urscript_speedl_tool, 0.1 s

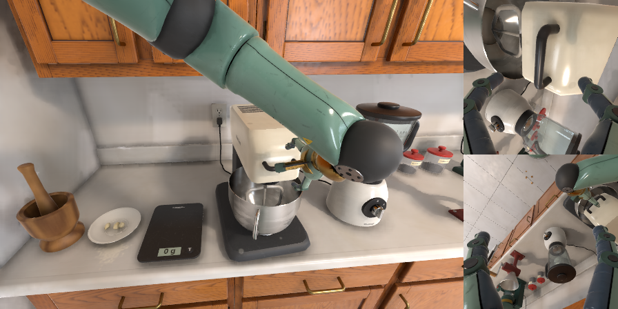R 208 -135 162, 0 100 0, -76 0 64, 83, tips 0 -50 96, 0 49 97. L 115 196 334, -16 57 80, -12 -82 56, 62, tips 0 37 96, 0 -36 96. Camera 506, 0 46 89, 100 0 0

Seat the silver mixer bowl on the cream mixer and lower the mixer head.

speedl(in_tool([0.000, -0.001, 0.000, 0.00, 0.00, 0.00]), a=5) # right
rq_move(0) # right
set_thumb([0.000, 0.000, 0.000]) # right
set_index([0.000, 0.000, 0.000]) # right
speedl(in_tool([0.002, 0.000, -0.193, 0.00, 0.00, 0.00]), a=5) # left
rq_move(69) # left
set_thumb([0.000, 0.000, 0.000]) # left
set_index([0.000, 0.000, 0.000]) # left
